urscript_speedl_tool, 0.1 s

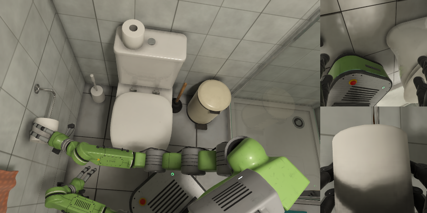R -407 1051 254, -82 37 43, 40 92 -3, 93, tips 18 -57 147, 18 52 147, -18 49 147, -18 -50 147. L -225 1267 43, 32 91 26, 21 -34 92, 126, tips 18 74 147, 18 -74 147, -18 -74 147, -18 74 147. Camera 1762, 11 93 36, 99 -12 0

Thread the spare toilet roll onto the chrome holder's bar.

speedl(in_tool([0.106, 0.000, 0.042, 0.00, 0.00, 0.00]), a=5) # right
rq_move(97) # right
set_thumb([0.000, 0.000, 0.000]) # right
set_index([0.000, 0.000, 0.000]) # right
set_middle([0.000, 0.000, 0.000]) # right
set_ring([0.000, 0.000, 0.000]) # right
speedl(in_tool([0.000, 0.000, 0.000, 0.00, 0.00, 0.00]), a=5) # left
rq_move(0) # left
set_thumb([0.000, 0.000, 0.000]) # left
set_index([0.000, 0.000, 0.000]) # left
set_middle([0.000, 0.000, 0.000]) # left
set_ring([0.000, 0.000, 0.000]) # left
